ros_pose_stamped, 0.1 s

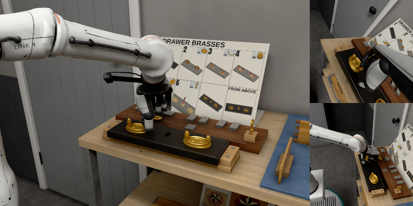R 563 -1 51, 0 0 -100, 85 53 0, 7, tips 21 46 154, 29 85 156, 9 63 99, -14 59 88, -31 58 80. Base. Camera -158 -458 471, 80 47 -37, 50 -87 -3
pose: {position: {x: 0.5627, y: -0.0014, z: 0.0507}, orientation: {x: -0.485, y: -0.875, z: 0.001, w: 0.001}}
gripper: {position: 0.0065}
thumb: {thumb_x: 0.0211, thumb_y: 0.0461, thumb_z: 0.1541}
index: {index_x: 0.0287, index_y: 0.0846, index_z: 0.1564}
middle: {middle_x: 0.0091, middle_y: 0.0633, middle_z: 0.0991}
ring: {ring_x: -0.0138, ring_y: 0.0593, ring_z: 0.0880}
little: {little_x: -0.0308, little_y: 0.0580, little_z: 0.0795}
base: {forward: 0.0000, left: 0.0000, turn_left: 0.000}

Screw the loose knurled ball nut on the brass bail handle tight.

pose: {position: {x: 0.5628, y: -0.0015, z: 0.0507}, orientation: {x: -0.485, y: -0.874, z: 0.001, w: 0.001}}
gripper: {position: 0.0000}
thumb: {thumb_x: 0.0103, thumb_y: 0.0518, thumb_z: 0.1540}
index: {index_x: 0.0389, index_y: 0.0789, index_z: 0.1563}
middle: {middle_x: 0.0091, middle_y: 0.0633, middle_z: 0.0987}
ring: {ring_x: -0.0138, ring_y: 0.0592, ring_z: 0.0877}
little: {little_x: -0.0303, little_y: 0.0580, little_z: 0.0791}
base: {forward: 0.0002, left: -0.0001, turn_left: 0.000}
